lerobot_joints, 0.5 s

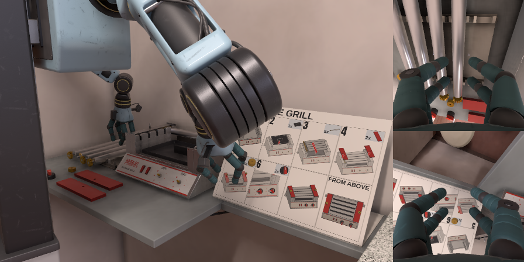R joints -3 57 -50 137 9 -68 -55, 323 -158 142, 44 14 -89, -53 84 -13, 36, tips 19 -26 131, 19 26 131, -19 26 131, -19 -26 131. L joints 20 82 -61 102 62 -59 134, 323 472 89, -4 17 -98, 25 -95 -17, 29, tips 19 23 131, 19 -23 131, -19 -23 131, -19 23 131. Torso joints 902. Base. Camera -187 -763 445, 56 79 -24, 82 -58 -1
{"right_j1.pos": -3.0, "right_j2.pos": 57.0, "right_j3.pos": -50.0, "right_j4.pos": 136.9, "right_j5.pos": 8.6, "right_j6.pos": -68.1, "right_j7.pos": -55.1, "right_grip.pos": 32, "right_thumb_x.pos": 18.6, "right_thumb_y.pos": -25.8, "right_thumb_z.pos": 131.2, "right_index_x.pos": 18.6, "right_index_y.pos": 26.1, "right_index_z.pos": 131.3, "right_middle_x.pos": -18.6, "right_middle_y.pos": 26.1, "right_middle_z.pos": 131.3, "right_ring_x.pos": -18.6, "right_ring_y.pos": -25.8, "right_ring_z.pos": 131.2, "left_j1.pos": 20.0, "left_j2.pos": 82.5, "left_j3.pos": -60.9, "left_j4.pos": 102.2, "left_j5.pos": 61.8, "left_j6.pos": -59.2, "left_j7.pos": 133.6, "left_grip.pos": 26, "left_thumb_x.pos": 18.6, "left_thumb_y.pos": 22.6, "left_thumb_z.pos": 130.8, "left_index_x.pos": 18.6, "left_index_y.pos": -22.8, "left_index_z.pos": 130.7, "left_middle_x.pos": -18.6, "left_middle_y.pos": -22.7, "left_middle_z.pos": 130.7, "left_ring_x.pos": -18.6, "left_ring_y.pos": 22.8, "left_ring_z.pos": 130.6, "t1.pos": 901.8, "forward.pos": 0.0, "left.pos": 0.0, "turn_left.pos": 0.0}

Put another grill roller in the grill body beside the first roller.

{"right_j1.pos": -3.1, "right_j2.pos": 57.1, "right_j3.pos": -50.0, "right_j4.pos": 136.9, "right_j5.pos": 8.7, "right_j6.pos": -68.0, "right_j7.pos": -55.1, "right_grip.pos": 32, "right_thumb_x.pos": 18.6, "right_thumb_y.pos": -26.1, "right_thumb_z.pos": 131.4, "right_index_x.pos": 18.6, "right_index_y.pos": 26.4, "right_index_z.pos": 131.5, "right_middle_x.pos": -18.6, "right_middle_y.pos": 26.4, "right_middle_z.pos": 131.5, "right_ring_x.pos": -18.6, "right_ring_y.pos": -26.1, "right_ring_z.pos": 131.5, "left_j1.pos": 18.4, "left_j2.pos": 75.9, "left_j3.pos": -62.2, "left_j4.pos": 93.0, "left_j5.pos": 59.3, "left_j6.pos": -55.2, "left_j7.pos": 131.3, "left_grip.pos": 26, "left_thumb_x.pos": 18.6, "left_thumb_y.pos": 22.8, "left_thumb_z.pos": 130.9, "left_index_x.pos": 18.6, "left_index_y.pos": -22.9, "left_index_z.pos": 130.7, "left_middle_x.pos": -18.6, "left_middle_y.pos": -22.8, "left_middle_z.pos": 130.6, "left_ring_x.pos": -18.6, "left_ring_y.pos": 22.8, "left_ring_z.pos": 130.5, "t1.pos": 901.8, "forward.pos": 0.0, "left.pos": 0.0, "turn_left.pos": 0.0}
